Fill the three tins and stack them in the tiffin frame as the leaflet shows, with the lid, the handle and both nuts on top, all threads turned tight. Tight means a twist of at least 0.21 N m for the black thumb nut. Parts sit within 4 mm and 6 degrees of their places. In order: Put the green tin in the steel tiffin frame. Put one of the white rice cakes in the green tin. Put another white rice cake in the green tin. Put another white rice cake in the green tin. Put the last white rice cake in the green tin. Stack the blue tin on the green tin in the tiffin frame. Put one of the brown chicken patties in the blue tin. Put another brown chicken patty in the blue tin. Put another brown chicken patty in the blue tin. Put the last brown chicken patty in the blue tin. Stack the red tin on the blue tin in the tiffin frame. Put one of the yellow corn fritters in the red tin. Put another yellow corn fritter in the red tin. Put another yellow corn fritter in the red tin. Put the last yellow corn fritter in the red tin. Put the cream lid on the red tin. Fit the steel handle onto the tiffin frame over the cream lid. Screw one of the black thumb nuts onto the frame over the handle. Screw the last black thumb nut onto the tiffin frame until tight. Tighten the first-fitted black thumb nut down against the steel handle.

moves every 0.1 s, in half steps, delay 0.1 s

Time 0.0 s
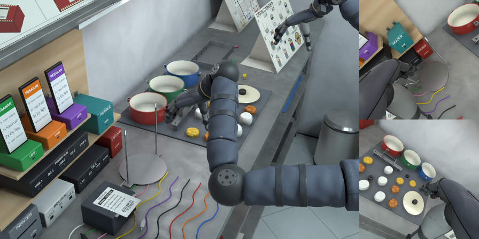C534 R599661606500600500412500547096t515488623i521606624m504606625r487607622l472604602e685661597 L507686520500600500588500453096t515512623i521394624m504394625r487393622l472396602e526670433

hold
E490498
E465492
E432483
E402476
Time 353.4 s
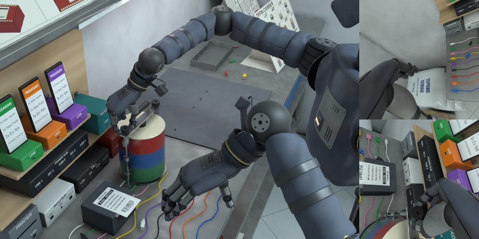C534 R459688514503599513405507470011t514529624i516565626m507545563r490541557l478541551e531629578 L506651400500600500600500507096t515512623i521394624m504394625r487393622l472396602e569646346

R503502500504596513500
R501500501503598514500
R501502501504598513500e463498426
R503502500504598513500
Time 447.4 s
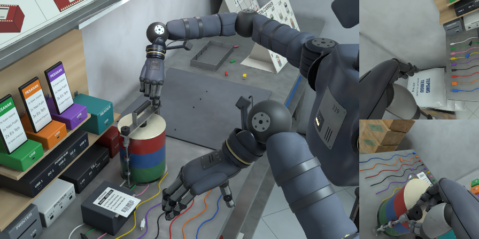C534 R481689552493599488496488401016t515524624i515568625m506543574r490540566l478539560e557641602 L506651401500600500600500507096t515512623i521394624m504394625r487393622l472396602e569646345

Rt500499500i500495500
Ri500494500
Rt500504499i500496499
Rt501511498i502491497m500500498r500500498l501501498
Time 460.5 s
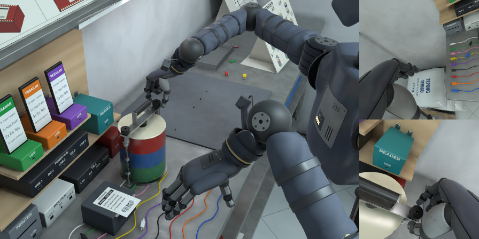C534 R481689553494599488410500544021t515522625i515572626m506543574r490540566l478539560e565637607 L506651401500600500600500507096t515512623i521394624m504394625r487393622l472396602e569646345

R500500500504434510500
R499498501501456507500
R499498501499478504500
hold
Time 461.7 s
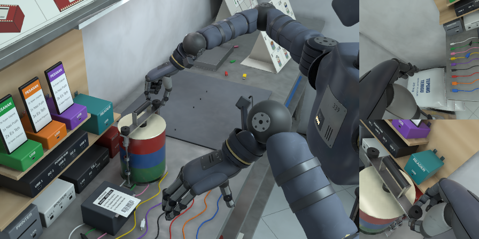C534 R481689553493599488400493501013t515526625i515565626m506543574r490540566l478539559e572638609 L506651401500600500600500507096t515512623i521394624m504394625r487393622l472396602e569646345

R501500499t503528490i504474489m500500497r500500497l501500497
R501498499500502500500t504536485i506467484
R501498499499516499500t503534486m500500497r500500497l501500497
R501498499499532496500m500500497r500500497
R501498499497552492500m500500497l500500498
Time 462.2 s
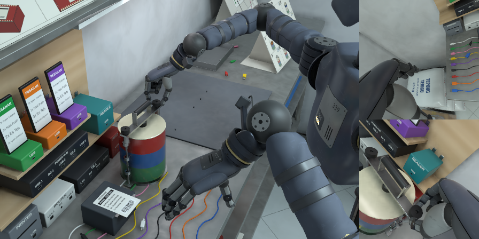C534 R481689553493599487401494510009t515529624i515564625m506544571r490540563l479539556e570638609 L506651401500600500600500507096t515512623i521394624m504394625r487393622l472396602e569646345

R500498500494562491500t505533486m500500497r500500497l500500498e456490482 Le499500499
R501498501497544494500
Rt511533486i505469485m500500497r500501497l500501498
Rt513533486m500500497l500501498
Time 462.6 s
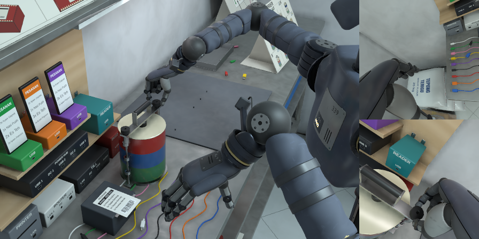C534 R481689553494599487410500543008t508530623i516563625m506544567r490540559l479540554e564636606 L506652400500600500600500507096t515512623i521394624m504394625r487393622l472396602e569646345

R503498503
R501498501500502500500t514533486m500501498r500501498l500501499
R501498501500510500500
R504498501500518497500
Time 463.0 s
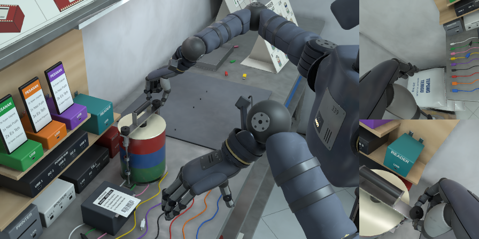C534 R481689553493599487410500544009t509530623i517563625m506544564r490541557l478541552e563636606 L506651400500600500600500507096t515512623i521394624m504394625r487393622l472396602e569646345

R503498500499524496500t515533485m500500499r500501499l500501499
R503498500497524497500
R504498501499514499500t518533486r500501499
Rt515526491i502476490
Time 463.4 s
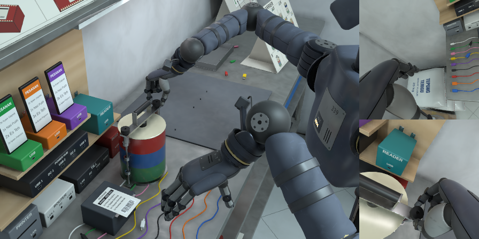C534 R481689553493599487418502557008t507531623i518563625m506545563r490542556l478542551e560636604 L506651400500600500600500507096t515512623i521394624m504394625r487393622l472396602e569646345

Rt505509498i500491497
Rt499499500i499501500
Rt499497500i498502500r500499500
Rt500496500i499502500
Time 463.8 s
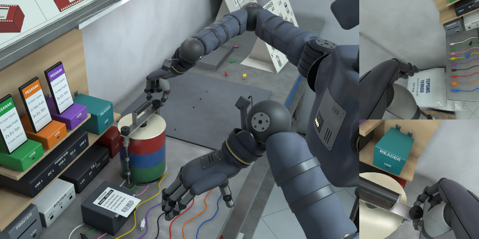C534 R481689553493599487418502558010t507529623i519565625m506545563r490543556l478542551e560636604 L506651401500600500600500507096t515512623i521394624m504394625r487393622l472396602e569646345

Rt501496500i500503500
R501500501t504494501i498507500m500499505r500499502l500500503
Rt506495501i497508500m500498507r500499506l500499504
Rt506497501i497504500m500499509r500499505l501497506
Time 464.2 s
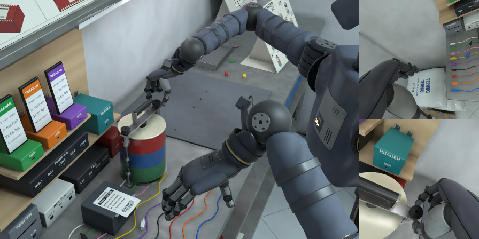C534 R481689553493599487419502558019t509524624i518571625m506544566r490541557l478542552e560636604 L506651401500600500600500507096t515512623i521394624m504394625r487393622l472396602e569646345

Ri499499500r499501505l501499503
Rt502500500i499498500m500501504r500500505
Rl500500502
Rt501500500r500500502
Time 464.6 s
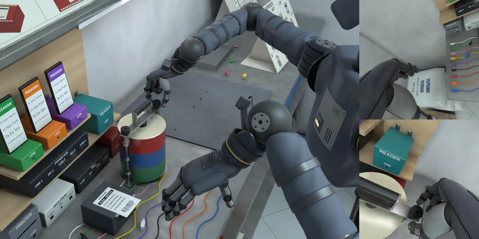C534 R481689553493599487419502558021t514522624i515572625m506543573r490541564l478541556e560636604 L506651401500600500600500507096t515512623i521394624m504394625r487393622l472396602e569646345

Rm500500501r500500501
Rl500500501
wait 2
Rl501499501
R499500499
hold
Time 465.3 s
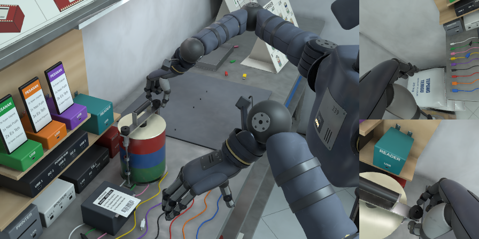C534 R481689553493599487419502558021t515522624i515572625m506543574r490541566l479539559e560636604 L506651401500600500600500507096t515512623i521394624m504394625r487393622l472396602e569646345

hold
hold
R501500501501486501500
R500500500501466504500
R500500500504444507500
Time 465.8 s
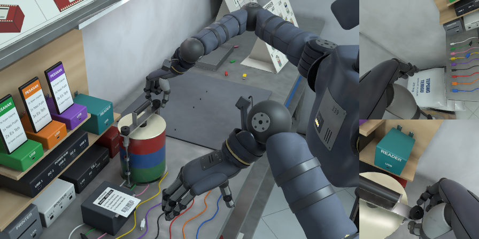C534 R481689553494599488414501552021t515522624i515572625m506543574r490540566l479539560e563637605 L506651400500600500600500507096t515512623i521394624m504394625r487393622l472396602e569646345

R501500501506430509500
R501498501503440508500
R500498500501458507500
R500500500501478504500
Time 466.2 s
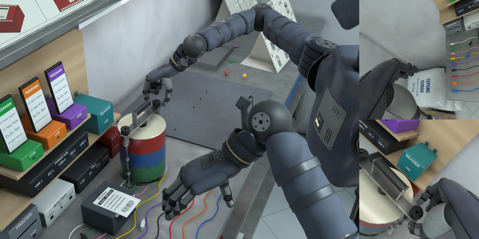C534 R481689553494599488401495510021t515522624i515572625m506543574r490540566l479539560e571638609 L507651401500600500600500507096t515512623i521394624m504394625r487393622l472396602e569646345

hold
R500500500500498500500
Rt500504500i500496500
Rt500505500i500495500
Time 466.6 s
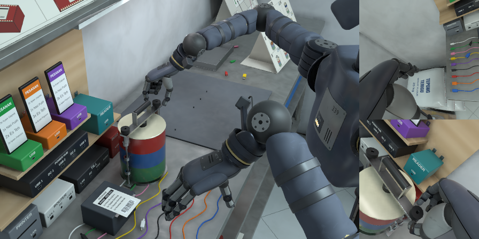C534 R481689553493599488400494503021t515522624i515572625m506543574r490540566l479539560e571638609 L506651400500600500600500507096t515512623i521394624m504394625r487393622l472396602e569646345

Ri500495500
Rt500504500i500495500
Rt500504500i500495500
Rt500499500i500494500
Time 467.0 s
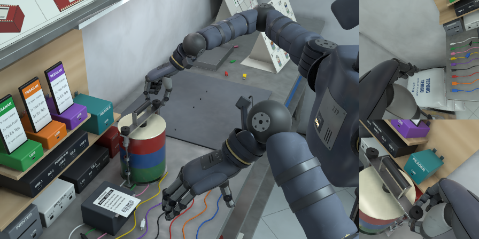C534 R481689553493599488400494503013t515527624i515566626m506543574r490540566l479539560e571638609 L506651401500600500600500507096t515512623i521394624m504394625r487393622l472396602e569646345

Rt501512497i502488496m500500499r500500499l500500499
Rt502525491i504476490m500500497r500500497l500500497
R500500500500502500500t504535485i506467484
R501498499499516499500i506469485m500500497r500500497l501500497e490494496
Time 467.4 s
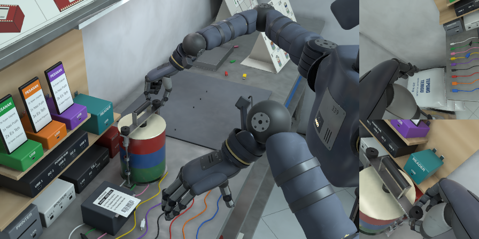C534 R481689553493599488400494504010t516528624i515564625m507544572r490540563l479539557e571638609 L506651401500600500600500507096t515512623i521394624m504394625r487393622l472396602e569646345

R501498499497532497500i506468485m500500497r500500497 Le499504501
R500500497496552493500t503533486m500500497l501501498
R500500500496564490500m500500497r500500497l500501498
R500500500497544494500
